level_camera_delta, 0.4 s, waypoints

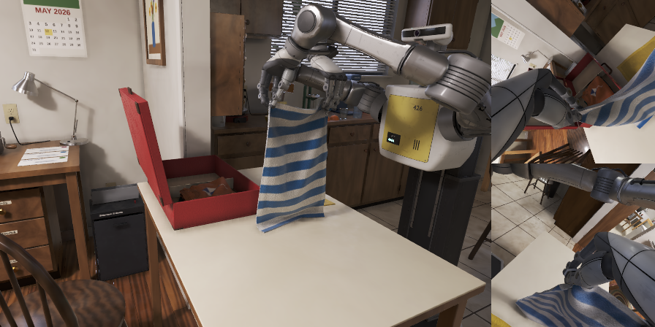R 264 122 1004, -1 100 2, 47 3 -88, 0, tips 18 45 135, 27 55 136, 2 53 136, -11 49 131. L 76 108 918, -24 97 -11, 47 2 -88, 0, tips 17 -43 135, 27 -55 136, 4 -53 135, -11 -51 132. Base. Camera 522, 1 30 95, 100 -3 0

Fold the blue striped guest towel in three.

R518540466504500502500t504535483i494481490m503489494r500502501 L516537470504500502500t504468484i493521490m501509494r500499500 B500500500
